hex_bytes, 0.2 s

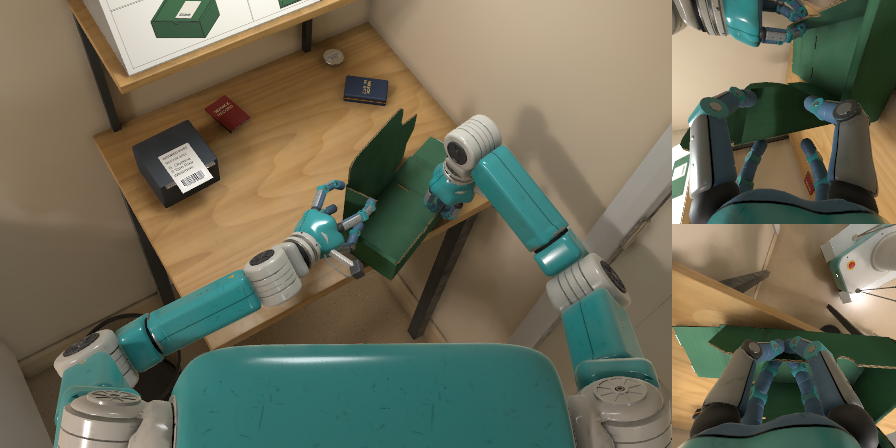R 266 1118 686, -3 100 4, -97 -2 -23, 2, tips 0 -7 122, 6 0 123, 0 9 122, -7 0 122. L 85 1039 631, 56 30 77, 45 68 -59, 63, tips 0 38 123, 46 0 122, 0 -38 123, -38 0 123. Base. Camera 2031, 5 87 50, 100 -6 0

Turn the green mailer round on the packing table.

800800800800800800FFF8008008008008008008008008008008008007C18476C78008008008168008008007D6800811800800800800800800800800800
